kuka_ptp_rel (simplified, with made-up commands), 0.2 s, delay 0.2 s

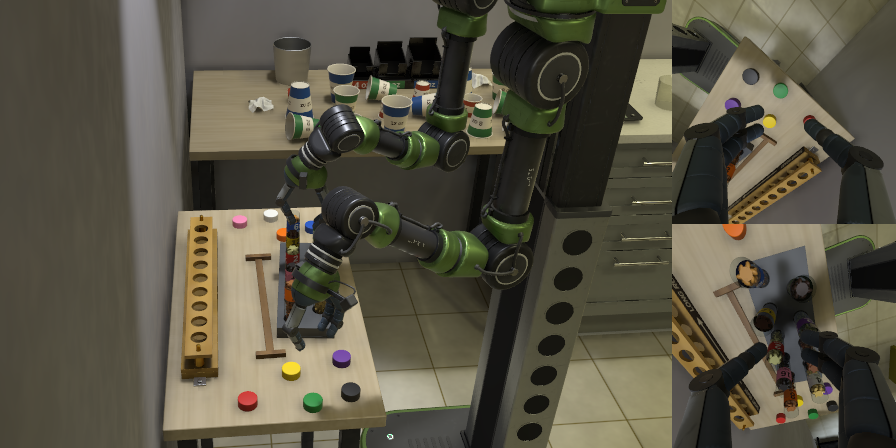R joints -33 -5 124 -28 -90 -140, 421 -59 1048, 0 0 -100, -97 24 0, 36, tips 0 -27 145, 12 26 146, -12 26 147. L joints 14 -4 127 -13 -85 -162, 446 336 1065, 0 -2 -100, 81 58 -1, 44, tips 0 31 145, 12 -30 147, -12 -30 147. Torso joints 772. Base. Camera 591 1386 1984, -14 -83 -54, -99 13 4

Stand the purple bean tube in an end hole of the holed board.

R: PTP_REL {A1 -0.51, A2 -0.34, A3 -0.23, A4 -0.22, A5 0.25, A6 0.68}
L: PTP_REL {A1 0.91, A2 -0.32, A3 0.23, A4 0.47, A5 0.26, A6 -0.61}
L: GRIP(44.2)
